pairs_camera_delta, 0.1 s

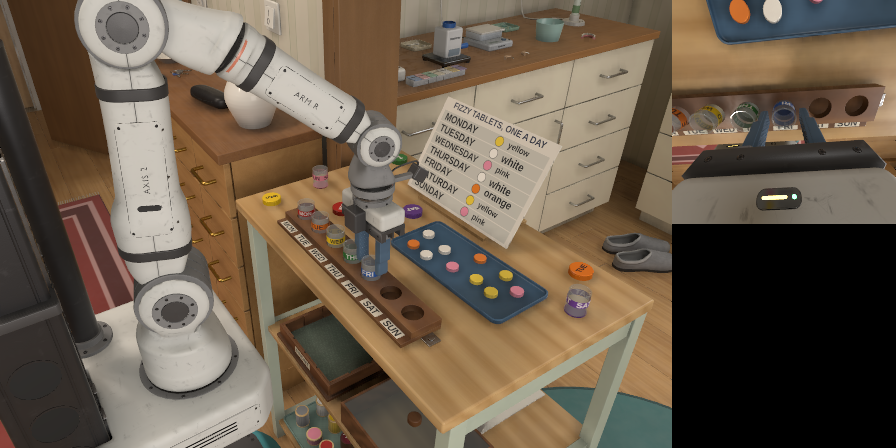R 61 61 959, 2 84 54, 55 44 -71, 43. Base. Camera 627, -2 -84 -54

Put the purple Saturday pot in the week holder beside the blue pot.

position x=+9 y=-16 z=-12 | base forward=+0 left=+0 turn_left=+0.0
